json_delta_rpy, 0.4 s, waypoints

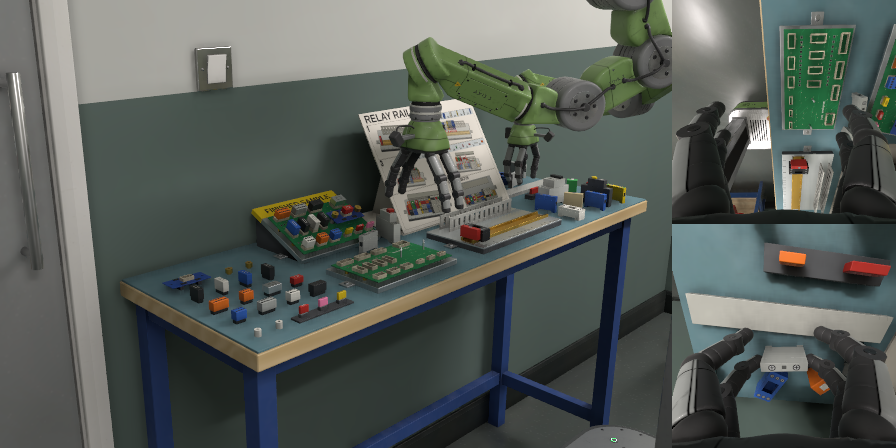R 543 -224 34, 0 0 -100, -13 99 0, 67, tips 18 -42 147, 18 41 146, -18 33 147, -18 -33 147. L 279 518 163, 0 0 -100, 100 -4 0, 126, tips 18 74 147, 18 -74 147, -18 -74 147, -18 74 147. Base. Camera -643 1619 545, 70 -66 -29, -69 -73 -1

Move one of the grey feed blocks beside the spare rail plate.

{"right": {"position": {"x": -5.9, "y": 8.5, "z": 12.1}, "rotation": {"roll": 0.0, "pitch": 0.1, "yaw": 1.5}, "thumb": {"thumb_x": 0.0, "thumb_y": -0.2, "thumb_z": 0.0}, "index": {"index_x": 0.0, "index_y": 0.4, "index_z": 0.0}, "middle": {"middle_x": 0.0, "middle_y": -14.1, "middle_z": -3.0}, "ring": {"ring_x": 0.0, "ring_y": 14.1, "ring_z": -2.9}}, "base": {"forward": -0.1, "left": 0.0, "turn_left": 0.0}}
